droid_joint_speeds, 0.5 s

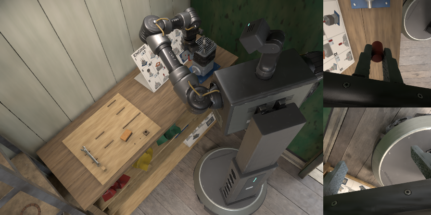R joints 17 28 -123 58 0 -25 -136, 106 -322 537, 0 0 -100, -97 26 0, 110. L joints 109 18 -112 103 -71 14 -84, 515 140 1133, 0 0 -100, -98 -22 0, 19. Torso joints 890. Base. Camera -494 492 2332, 52 -7 -85, -28 -96 -9

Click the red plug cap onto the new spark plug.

[0.00, 0.01, 0.00, 0.02, 0.00, -0.01, 0.00, 0.00, 0.18, -0.63, -0.16, -0.98, -0.02, 0.56, -0.34, 0.88, -0.002, 0.000, 0.000, 0.000]
